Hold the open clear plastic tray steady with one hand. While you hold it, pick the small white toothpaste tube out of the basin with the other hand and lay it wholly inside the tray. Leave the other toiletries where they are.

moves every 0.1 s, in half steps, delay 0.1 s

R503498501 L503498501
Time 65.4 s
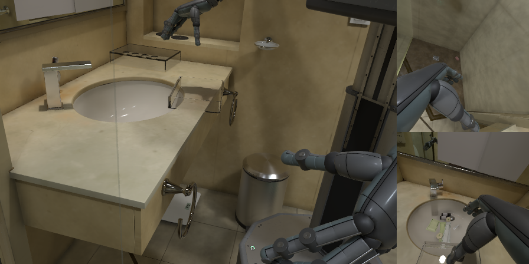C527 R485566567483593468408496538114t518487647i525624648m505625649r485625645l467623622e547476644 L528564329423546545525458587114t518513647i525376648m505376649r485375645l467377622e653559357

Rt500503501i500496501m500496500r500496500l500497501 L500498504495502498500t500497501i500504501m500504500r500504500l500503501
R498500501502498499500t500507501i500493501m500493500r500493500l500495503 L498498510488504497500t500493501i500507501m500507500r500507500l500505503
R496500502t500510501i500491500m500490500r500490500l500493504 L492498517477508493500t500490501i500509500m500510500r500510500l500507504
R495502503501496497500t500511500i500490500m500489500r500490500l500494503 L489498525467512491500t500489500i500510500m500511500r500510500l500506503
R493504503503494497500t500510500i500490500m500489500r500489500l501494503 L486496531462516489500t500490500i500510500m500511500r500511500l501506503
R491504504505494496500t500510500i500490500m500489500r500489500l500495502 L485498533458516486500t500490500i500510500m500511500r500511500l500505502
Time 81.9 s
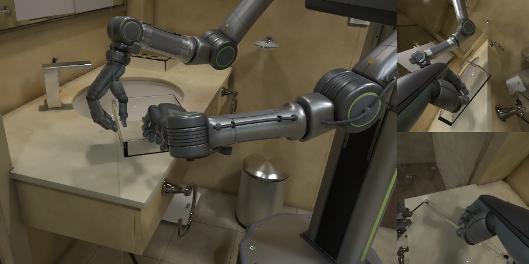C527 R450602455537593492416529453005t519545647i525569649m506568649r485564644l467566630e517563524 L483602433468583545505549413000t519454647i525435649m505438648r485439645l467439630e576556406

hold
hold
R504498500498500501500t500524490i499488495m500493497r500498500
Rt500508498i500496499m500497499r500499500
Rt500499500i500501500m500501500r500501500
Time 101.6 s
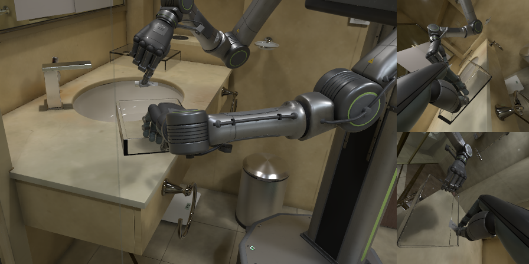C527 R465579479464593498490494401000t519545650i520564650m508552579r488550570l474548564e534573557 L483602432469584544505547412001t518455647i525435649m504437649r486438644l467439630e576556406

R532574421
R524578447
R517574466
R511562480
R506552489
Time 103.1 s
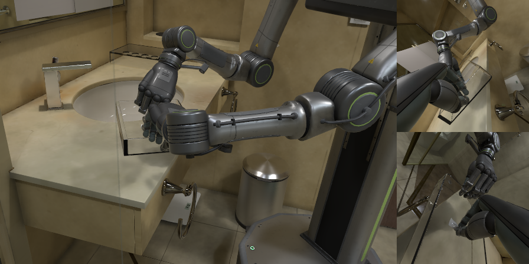C527 R471603461467594501495499400000t519545650i520564650m508552581r488550571l475548565e551580533 L483602432469584544505547412001t518455647i525435649m504437648r486438644l467439630e576556406

R502500499
R502502499
Rt499506498i500496499m500500502r500500501l500499502
Rt499497498i499505499m500500505r500499503l501498503
R504500500t499490498i498512499m500500507r500499506l501498504
Rt499489498i498516499
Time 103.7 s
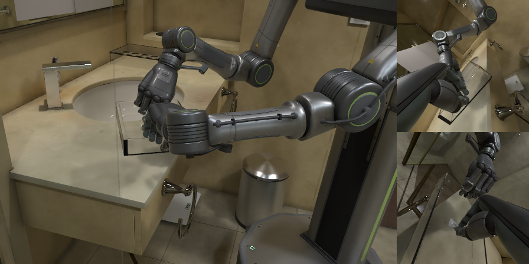C527 R471604461467594501495499400000t518545649i519565650m508552583r488548573l475547567e551580533 L483602432469584544505547412001t518455647i525435649m504437648r486438644l467439630e576556406

Ri499509500l500500502
Rt500497500l500500502
hold
R502494499t501499501i500501500
R500474500501504497500t501495500i500504500l500501500
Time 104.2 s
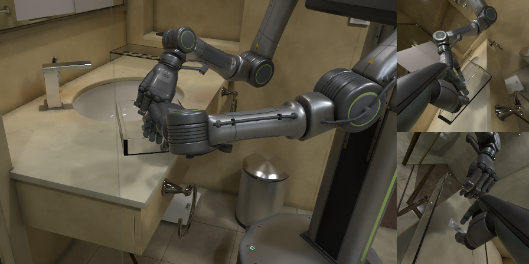C527 R472604461467594501495499400012t517535648i518577649m508552588r489548578l475546571e551580533 L483602432469584544505547412001t518455647i525435649m504437649r486438644l467439630e576556406

R497452499499508494500t500492500i500507500
R495438498499518487500
R492440497498526481500
R489448496498534477500
R488458497499536474500
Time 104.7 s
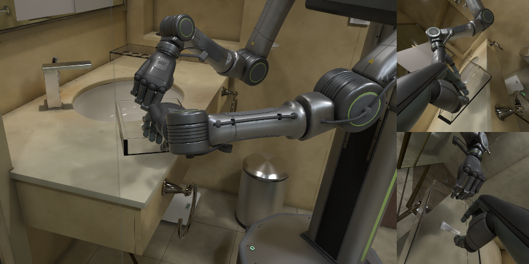C527 R471595461475597503484499401023t517527648i518584650m508552588r489548578l475547571e546578532 L483602432469584544505547412001t518455647i525435649m504437648r486438644l467439630e576556406

R488466497499538474500
R487470495498538477500
R487474495498540477500
R485474496497540479500
R485478496497540479500
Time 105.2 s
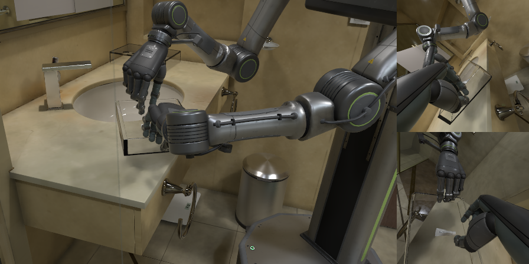C527 R468589460494600506458503409024t517527648i518584650m508552588r489548578l475547571e537575529 L483602432469584544505547412001t518455647i525435649m504437648r486438644l467439630e576556406

R485480496498538481500
R487484495499534483500
R489486496499528487500
R494488496498518492500
hold
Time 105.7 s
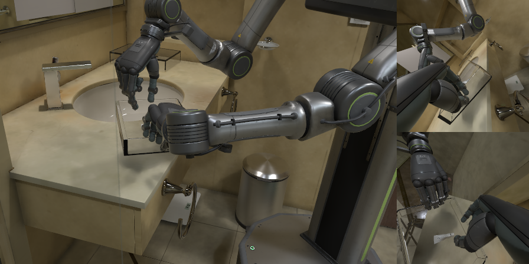C527 R465586459508600504437508423024t517527648i518584650m508552588r489548578l475547571e531572527 L483602432469584544505547412001t518455647i525435649m504437648r486438644l467439630e576556406

hold
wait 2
Rt500499500i500503500m500499501
Rt500491502i501512502m499500514r499500504l500499502
Rt500477502i502521502m498511537r499503531l502496515
Rt500467499i505531499m496545554r496532560l499510545
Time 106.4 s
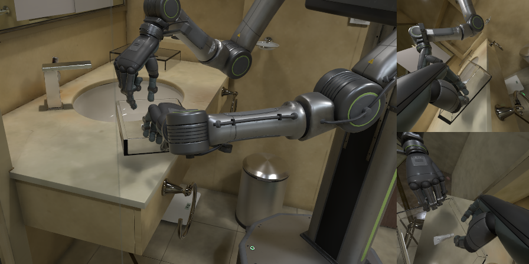C527 R465585459509600503436509424027t517524649i518589650m507551592r488548579l475546571e530571527 L483602432469584544505547412001t518455647i525435649m504437648r486438644l467439630e576556406

Rt501471497i503524498m498569544r495566559l492548555
Rt501482497i504515498m499559521r496566533l489573535
Ri503507498m501530503r501546506l493559508
Rm501510499r502520498l499530494
Ri501503499l501510496
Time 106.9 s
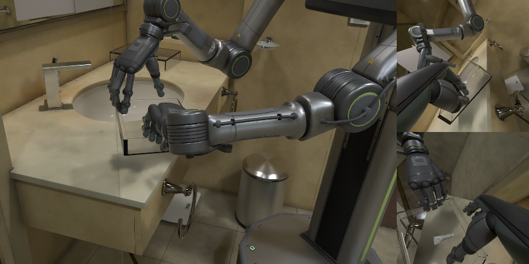C527 R465586459509600503436509424114t518488647i524621649m505621649r484616646l466610628e530571527 L483602432469584544505547412001t518455647i525435649m504437648r486438644l467439630e576556406

R492498497499504498500t500507501i500499500m500496500r500496499l501485504
R469498490500510496500t500510501i500496499m500491500r500490500l501494503
R447504485499518489500t500512500i500493499m500489500r500488500l500495502
R430514482499528483500t500511500i500494499m500489500r500490500l500500501
R433530484497534479500t499510500i500493499m500489500r500490500l500493502
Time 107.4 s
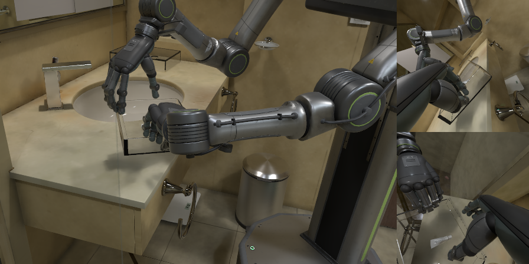C527 R461586458512599503433510427099t518497648i525614650m505615649r485614645l467611628e526569526 L483602433469584544505547412001t518455647i525435649m504437649r486438644l467439630e576556406

R448542488497538479500t499510500i500491500m500489500r500490500l500490501
R471548494495536480500t500511500i500490500m500489500r500489500l500489501
R486550498496534482500t500511500i500490500m500489500r500489500l500490500
R494546501498528486500t500510500i500489500m500489500r500489500l500490500
R499542503499524487500t500510500i500489500m500489500r500489500l500490500
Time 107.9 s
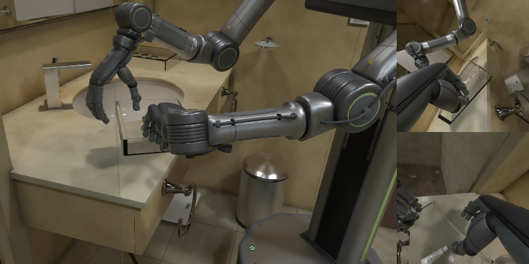C527 R451594455528596496419521445067t518514648i525601649m505598649r485598645l467597630e519565525 L483602432469584544505547412001t518455647i525435649m504437649r486438644l467439630e576556406

R501534502498518492500t500509500i500489500m500489500r500489500l500496500
R503528501498514492500t500509500i500489500m500495500r500495500l500496500
R502518499498510496500t500502500i500495500m500495500r500495500l500497500 Lt502468486m501505498
R502508499499506498500t500503500i500495500
Ri500498500m500499500r500498500
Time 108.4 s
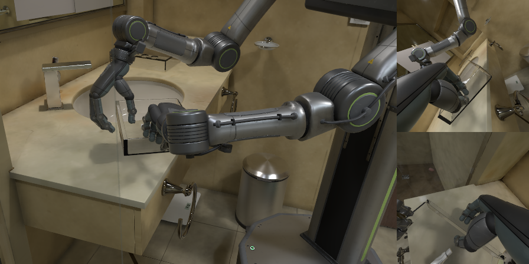C527 R451602456534594491414527456040t518527648i525584649m505585649r485584645l467586630e520565525 L483602433469584544505547412001t518455647i525435649m505437649r486438644l467439630e576556406

Rt501514497i500492498m500497499
Rt500502500i500498500m499497500r500497500l500497500
Rt500502500i500496500m499495500r500495500l500495500
Rt500500501m500496500r500495500l501495500
Ri500496500m500495500r500495500l501494500
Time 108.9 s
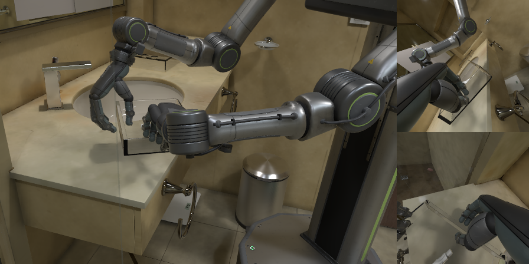C527 R451602456534594490414527457029t518532647i525579649m504580649r485580645l467583630e520565525 L483602432469584544505547412001t518455648i525435649m505437649r486438644l467439630e576556406

Rt500503500i500496500m500495500r500495500l500494500
Rt500503500i500496500m500496500r500495500l500495500
Rt500503500i500496500m500495500r500495500l500494500
Rt500503500i500496500m500495500r500495500l500494500
Rt500503500i500496500m500495500r500495500l500494500
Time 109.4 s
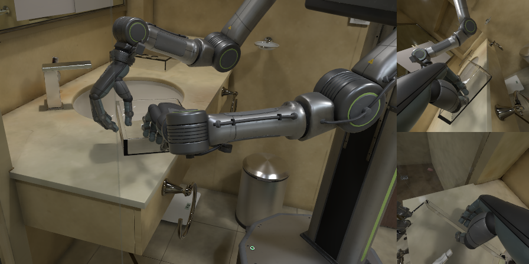C527 R451602456534594490414527457017t518537648i525572649m505572649r485571645l467573630e520565525 L483602432469584544505547412001t518455648i525435649m505437649r486438644l467439630e576556406

Rt500504500i500496500m500495500r500495500l500494500
Ri500495500m500495500r500495500l500494500
Rt499504500i501500500m500495500r500495500
Rt500505499i500497499m500499499l500499500
Rt501518494i500491496m501496497
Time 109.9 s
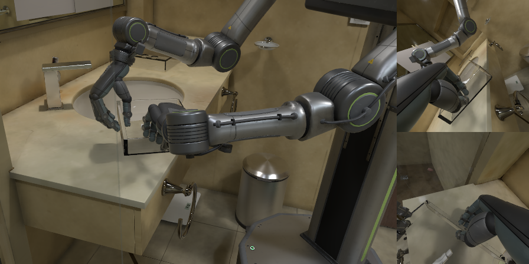C527 R451602456534594490414527457009t518540648i525569649m504566650r485563645l467564630e520565525 L483602432469584544505547412001t518455648i525436649m505437649r486438644l467439630e576556406

Rt503529488i499484494m501493496
Rt504532486i499483493m501491496r501496498
Ri499482493m500490496r501494497
Rl501499500
Ri498482493r500496498
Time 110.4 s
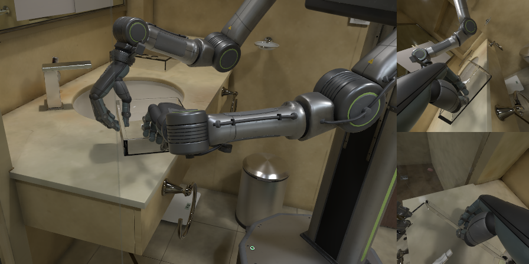C527 R451602456534594490414526457005t519543647i526567649m505565649r485562644l467565630e520565525 L483602432469584544505548412000t518455648i525436649m505437649r486438644l467439630e576556406

Rt503531486
hold
hold
Lt501483494i499508497m500502499r500505497
Lt499500500i500501500m500501500r500499500
Lt500501500i500499500m500499500l500499500
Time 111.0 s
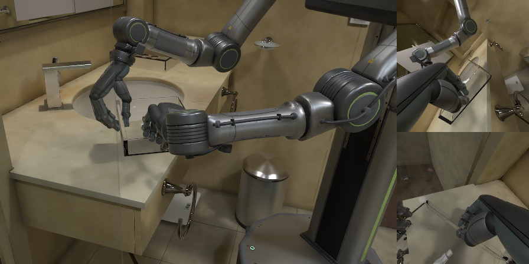C527 R451602456534594490414526457005t518543647i524567649m504565649r485562644l468564630e520565525 L483602433469584544505548412001t518455648i525435649m505437649r485438644l467439630e576556406

hold
Lt500499499i500499499m500498499r500499500l500498500
Lt500499499i500499500m500498500l500498500
Lt500503499i500495500m500495500r500495500l500494500
Lt500507499i500492500m500491500r500490500l500492500
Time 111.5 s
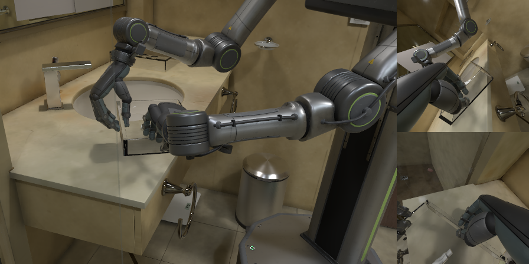C527 R451603456533594490414526457005t518543647i524567649m504565649r485562644l468564630e520566525 L483602433468584545505549413006t518458648i525433649m505435649r485435645l467436630e577556406

Lt500511500i500490500m500488500l500488500
Li500491500m500489500r500489500l500486500
Lt500504501l500489500
hold
L504488498t500501500i500498500m500498500r500497500l500496500
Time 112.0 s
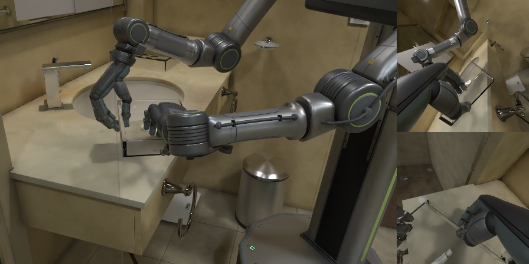C527 R451602456533594490414526457005t519543647i524567649m504565649r485561644l468564630e521566525 L483602433468584545505549413031t518469648i525421649m505420649r485421645l467419630e577556406

L504470498t500505500i500495500m500495500r500494500l500494500
L504442494t500508500i500491500m500492500r500491500l500491500
L508416488t500508500i500492500m500492500r500492500l500492500
R507494510501502497500 L515398480
R511494528 L522392472i500498500
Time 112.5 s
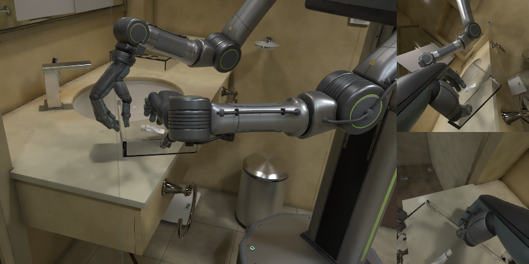C527 R451603456533594490414526457005t518543647i524567649m504565649r485561644l468564630e521566525 L483592431468584545505548413047t518477648i525412649m505412649r485411645l467409630e577557406

R519496555501504497500 L527400472
R524496581499506498500t503531486m501490495r501498499 L528418474
R529496601499508498500 L522442481
R532496617499508498500 L515468489
R534496623501508497500
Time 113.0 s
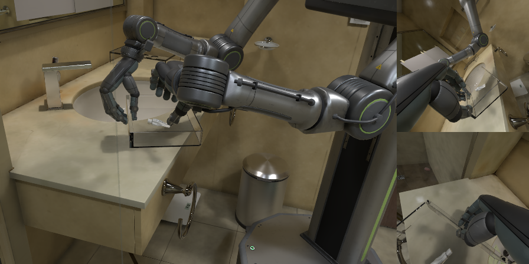C527 R455602469532594488412525460005t519543647i524567649m504565649r486561644l468564630e524569536 L488575426468584544505548413050t518478648i525411649m505410649r485410645l467408630e580558402

R534498627501508497500
R536498626501508497500
R536498626501508497500
R536498626501508497500
R536498626501506497500r500499500
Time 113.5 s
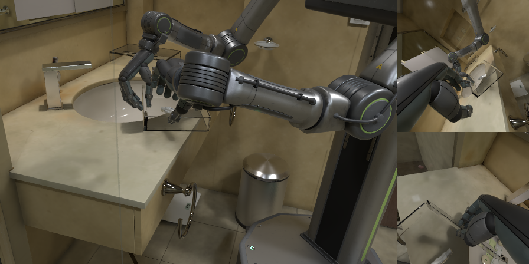C527 R462603496531594486409525466005t518543647i524567649m504565649r486562644l468564630e531570562 L488574426468584545505549413050t518478648i525411649m505410649r485410645l467408630e580558401

R536498626501506497500
R536500626501506497500
R536500626501508497500
R536502626501508497500
R536502626501510497500
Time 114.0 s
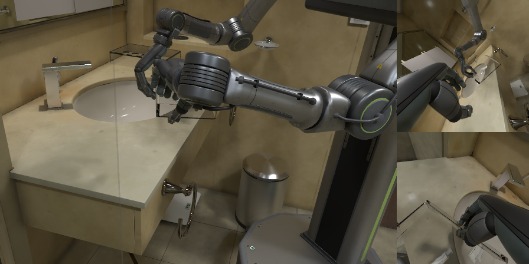C527 R469604522530594485408525470005t518543647i524567649m504565649r485562644l468564630e540563591 L488574426468584545505549413050t518478648i525411649m505410649r485410645l467408630e580558401

R535504625499510498500
R534506623499510498500
R534508617499510498500
R532510608501510497500
R529514597501512497500
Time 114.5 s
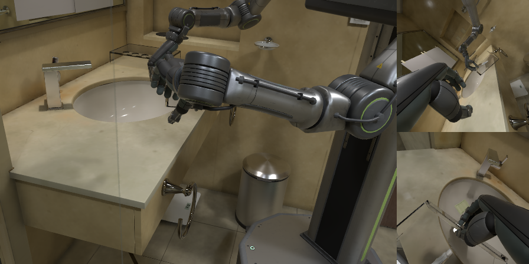C527 R475606547529594482406525477005t518543647i524567649m504565649r485562644l468564630e550546617 L488574426468584545505549413050t518478648i525411649m505410649r485410645l467408630e580558401

R526518585501512497500
R522522571499514498500
R518526558499514498500
R515528542499514498500
R510530526501514497500
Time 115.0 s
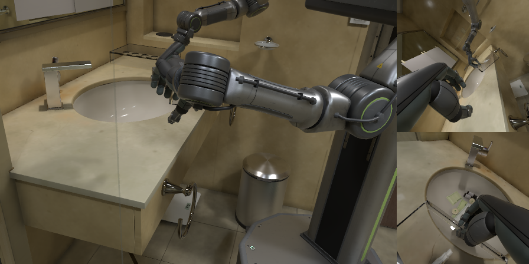C527 R480611563527594479404525485005t518543647i524567649m504565649r485562644l468564630e557535629 L488574426468584545505549413050t518478648i525411649m505410649r485410645l467408630e580558401

R507530515501512497500
R504524505502510499500
hold
hold
hold
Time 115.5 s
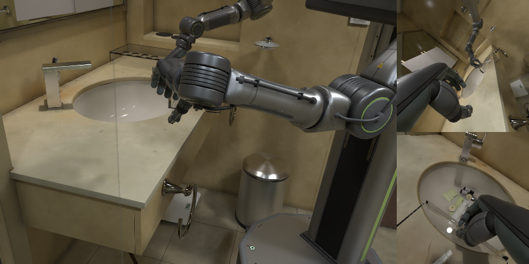C527 R480615566526594477403525492005t518543647i524567649m504565649r485562644l468564630e561537628 L488574426468584545505549413050t518478648i525411649m505410649r485410645l467408630e580558401

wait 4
L502498499
L502500499
hold
hold
L502498499
hold
hold
Rt501516495i500491497m501495498r500499500
Rt500501500i500499500m500499500r500499500
Rt500499500i500501500m500501500r500501500l500501500
